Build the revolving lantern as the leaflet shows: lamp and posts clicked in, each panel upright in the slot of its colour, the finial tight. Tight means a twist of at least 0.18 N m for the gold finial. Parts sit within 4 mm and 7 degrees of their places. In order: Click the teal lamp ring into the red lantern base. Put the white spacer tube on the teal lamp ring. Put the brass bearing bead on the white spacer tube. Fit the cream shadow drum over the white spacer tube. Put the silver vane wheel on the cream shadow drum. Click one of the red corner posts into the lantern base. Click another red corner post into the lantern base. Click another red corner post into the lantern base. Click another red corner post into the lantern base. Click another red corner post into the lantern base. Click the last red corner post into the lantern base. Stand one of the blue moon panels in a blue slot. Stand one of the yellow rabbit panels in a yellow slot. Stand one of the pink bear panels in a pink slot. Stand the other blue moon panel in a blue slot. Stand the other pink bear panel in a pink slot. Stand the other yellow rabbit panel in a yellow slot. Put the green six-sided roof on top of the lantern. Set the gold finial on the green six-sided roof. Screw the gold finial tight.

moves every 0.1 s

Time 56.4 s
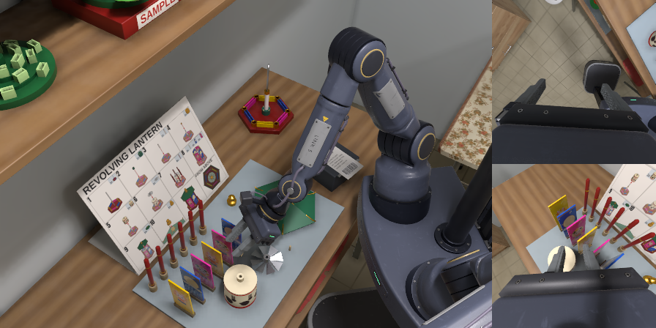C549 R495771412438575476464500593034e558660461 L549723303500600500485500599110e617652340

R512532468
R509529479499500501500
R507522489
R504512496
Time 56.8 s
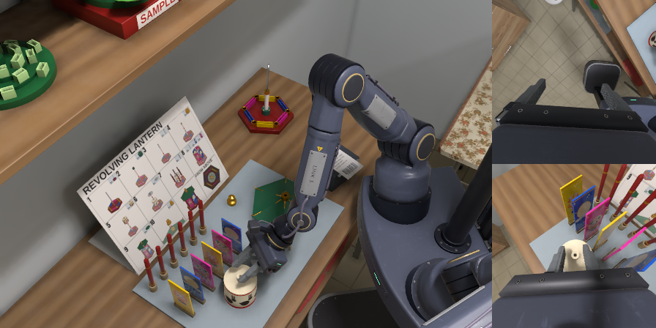C549 R498783404438574476464500593034e548669452 L549723303500600500485500599110e617652340

hold
hold
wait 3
R501499502
R501499503
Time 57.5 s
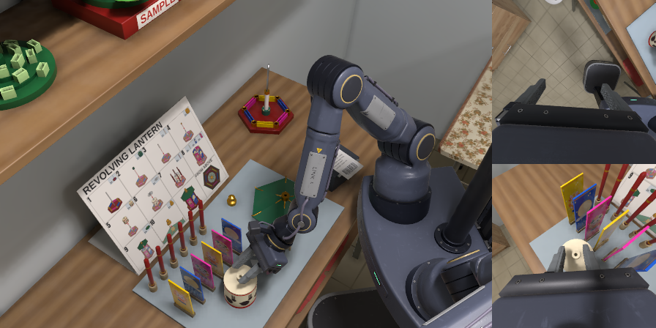C549 R498783404438574476464500593034e548670452 L549723303500600500485500599110e617652340

hold
hold
hold
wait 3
R500507501
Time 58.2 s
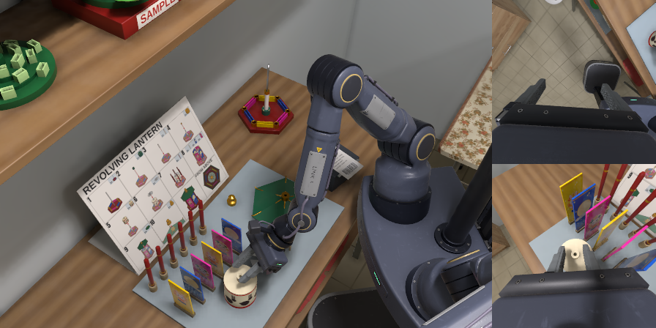C549 R498784404438574476464500593034e548670452 L549723303500600500485500599110e617652340

R499513501
R499514501
R500511501
hold
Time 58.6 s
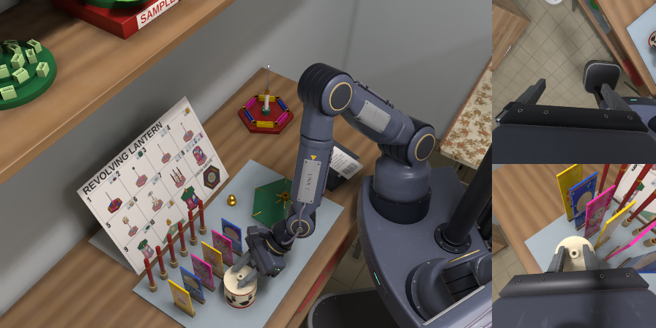C549 R497789404438574476464500593034e543674451 L549723303500600500485500599110e617652340

hold
hold
R501500501500500500466
R501500501e502499497
hold
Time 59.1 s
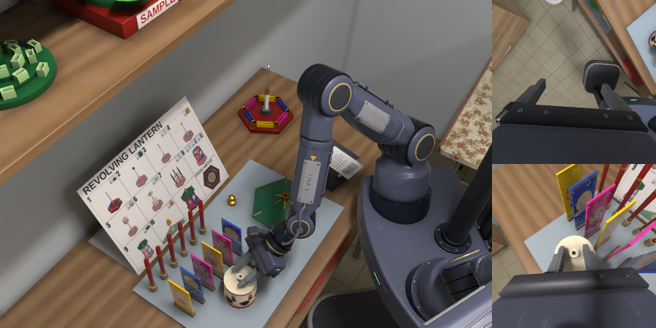C549 R498789404438574476464500593034e543675450 L549723303500600500485500599110e617653340

hold
hold
hold
hold
hold
